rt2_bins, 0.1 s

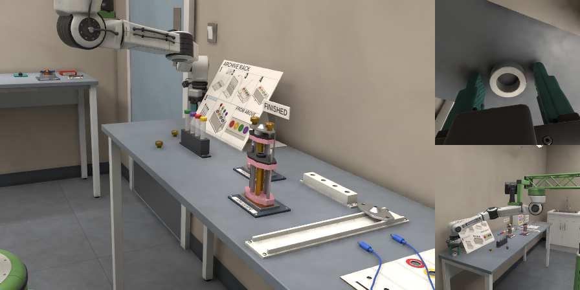R 861 406 845, 0 0 -100, -83 -56 0, 57. Base. Camera 144 -1413 1277, 39 88 -27, 92 -40 3

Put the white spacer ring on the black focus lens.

0 128 128 128 128 128 128 208 128 128 128
